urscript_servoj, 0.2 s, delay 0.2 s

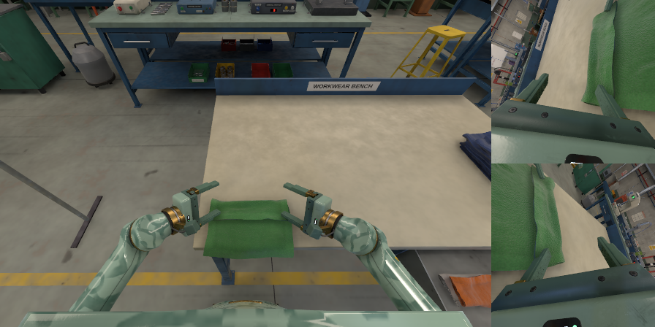R joints -11 26 -16 114 -125 36 53, 404 -125 886, 64 68 -36, 49 -1 87, 90. L joints -8 20 -17 113 -135 40 56, 411 92 886, 63 -68 -37, -50 1 -87, 90. Torso joints 388. Base. Head 0 52. Camera 125 0 1419, 62 0 -78, 0 -100 0
servoj([-0.1850, 0.4558, -0.2776, 1.9812, -2.1773, 0.6228, 0.9242]) # right
rq_move(47) # right
servoj([-0.1450, 0.3503, -0.3054, 1.9721, -2.3540, 0.7017, 0.9715]) # left
rq_move(46) # left
set_torso([0.388])
set_base([0.000, 0.000, 0.0000])
set_head([-0.0011, 0.8993])

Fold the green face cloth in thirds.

servoj([-0.3571, 0.5297, -0.2526, 2.1086, -2.0671, 0.4746, 0.8514]) # right
rq_move(55) # right
servoj([-0.3340, 0.4384, -0.2894, 2.1185, -2.2433, 0.5454, 0.9082]) # left
rq_move(54) # left
